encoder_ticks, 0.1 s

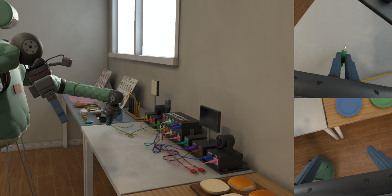R joints 102 115 -79 144 -83 83 -162, 394 -524 352, 41 8 -91, 20 -98 0, 110. L joints 42 69 -54 118 65 -112 166, 574 488 54, -23 35 -91, 84 55 0, 10. Torso joints 634. Base. Camera 499 -1392 549, 17 97 -17, 99 -17 2
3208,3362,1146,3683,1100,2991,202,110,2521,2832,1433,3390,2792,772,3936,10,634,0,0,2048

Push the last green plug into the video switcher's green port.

3208,3361,1146,3682,1100,2991,202,110,2553,2797,1405,3450,2725,754,3786,0,634,0,0,2048
